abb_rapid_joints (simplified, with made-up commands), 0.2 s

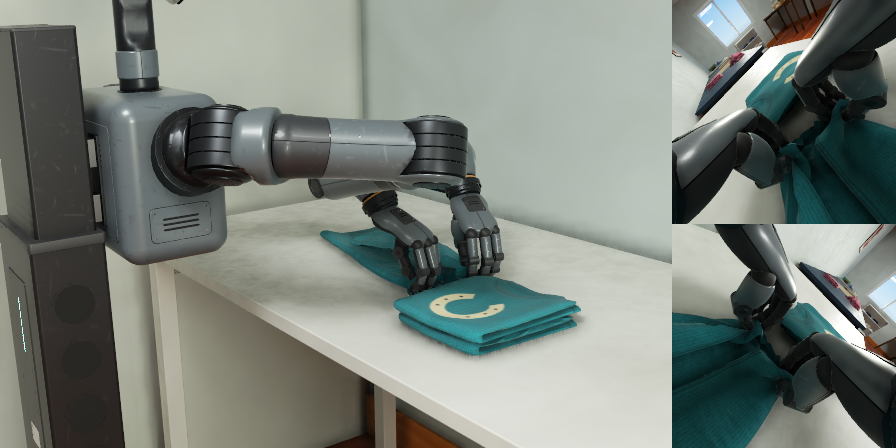R joints 74 58 -87 130 64 -110 161, 462 -162 17, 0 0 -100, 30 -95 1, 4, tips 19 43 118, 25 62 123, 6 65 123, -14 65 121. L joints 70 5 -49 58 84 -73 -49, 567 -183 21, 0 -1 -100, 24 97 -1, 3, tips 18 -44 119, 25 -64 124, 6 -63 123, -14 -64 121. Torso joints 530. Base. Camera -430 -1354 507, 51 83 -25, 85 -53 -3
T_ROB_R: MoveAbsJ [73.6,57.7,-86.8,130.1,64.0,-110.5,160.8], v10, fine, tool0;
T_ROB_R: g_MoveTo 3.6;
T_ROB_R: Set_thumb [18.5,43.3,118.3];
T_ROB_R: Set_index [24.9,61.5,123.0];
T_ROB_R: Set_middle [5.6,65.3,122.7];
T_ROB_R: Set_ring [-14.1,64.6,121.0];
T_ROB_L: MoveAbsJ [69.7,4.5,-49.4,58.3,84.1,-73.1,-49.3], v10, fine, tool0;
T_ROB_L: g_MoveTo 3.2;
T_ROB_L: Set_thumb [17.6,-43.5,118.5];
T_ROB_L: Set_index [25.0,-63.7,123.7];
T_ROB_L: Set_middle [5.6,-62.8,122.6];
T_ROB_L: Set_ring [-14.1,-64.1,121.4];
Set_torso [529.9];
Set_base [0.0,0.0,0.0];

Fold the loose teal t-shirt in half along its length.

T_ROB_R: MoveAbsJ [73.5,56.8,-86.9,129.4,64.3,-110.4,160.8], v20, fine, tool0;
T_ROB_R: g_MoveTo 0.0;
T_ROB_R: Set_thumb [19.4,50.2,115.9];
T_ROB_R: Set_index [23.9,52.4,120.2];
T_ROB_R: Set_middle [5.6,59.8,122.2];
T_ROB_R: Set_ring [-14.2,60.1,121.0];
T_ROB_L: MoveAbsJ [69.5,4.8,-49.4,57.9,84.1,-73.3,-49.9], v30, fine, tool0;
T_ROB_L: g_MoveTo 0.0;
T_ROB_L: Set_thumb [18.7,-46.7,117.9];
T_ROB_L: Set_index [24.1,-54.7,121.5];
T_ROB_L: Set_middle [5.6,-60.4,122.8];
T_ROB_L: Set_ring [-14.1,-59.7,121.4];
